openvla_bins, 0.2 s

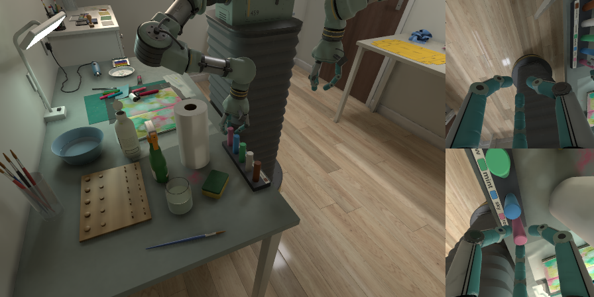R 31 -72 946, -14 73 67, -93 -32 16, 33, tips 0 -23 145, 20 13 146, -22 14 146. L 328 -217 846, 0 76 65, -80 39 -46, 28, tips 0 22 147, 19 -11 147, -19 -11 146. Base. Camera 648, 0 -77 -64

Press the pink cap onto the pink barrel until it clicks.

128 128 128 128 128 128 67 128 127 128 128 128 128 129 127 128 128 128 128 128 128 128 50 128 128 128 128 128 128 128 128 128 128 128 128
